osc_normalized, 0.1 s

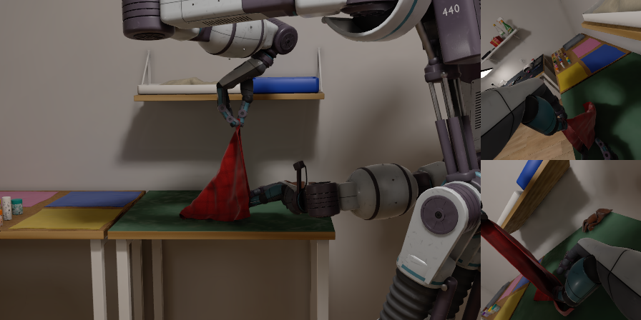R 527 34 819, 83 50 -24, 52 -85 1, 29, tips 22 33 153, 30 82 155, 6 83 154. L 550 50 1041, -5 4 -100, -68 -73 1, 0, tips 22 -48 154, 30 -66 155, 6 -60 154. Base. Camera -784 1398 1202, 69 -71 -14, -72 -70 -1

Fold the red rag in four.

[-0.006, 0.007, 0.001, 0.000, 0.000, 0.000, 0.66, 0.000, 0.000, 0.000, 0.000, -0.007, 0.000, 0.000, 0.000, 0.000, 0.000, 0.000, 0.000, 0.000, 0.000, 0.000, 1.00, 0.000, 0.000, 0.000, 0.000, 0.000, 0.000, 0.000, 0.000, 0.000, 0.000, 0.000, 0.000]
